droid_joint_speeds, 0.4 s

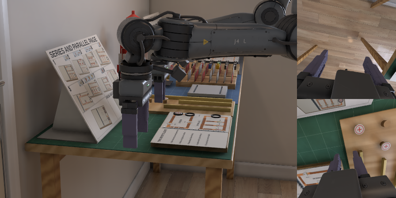R joints 12 -1 -2 69 0 -82 3, 496 -224 61, 0 0 -100, -1 -100 0, 34. L joints 5 2 24 92 0 -97 -24, 429 419 146, 0 0 -100, 0 -100 0, 94. Torso joints 715. Base. Camera 214 1330 466, 20 -95 -25, -98 -20 0

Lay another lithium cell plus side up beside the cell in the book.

[0.49, 0.08, 0.16, -0.76, -0.08, 0.27, -0.10, 0.64, 0.00, 0.00, 0.00, 0.00, 0.00, 0.00, 0.00, 0.00, 0.000, 0.000, 0.000, 0.000]
